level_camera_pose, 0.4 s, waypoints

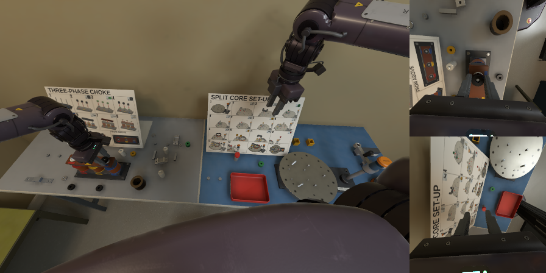R 249 395 401, 0 100 0, 24 0 -97, 33. L -422 579 285, 0 100 0, -10 0 -99, 27. Base. Camera 708, 0 82 57, 100 0 0
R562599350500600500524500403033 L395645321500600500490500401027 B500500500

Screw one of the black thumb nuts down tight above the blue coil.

L395645322500600500472500404042
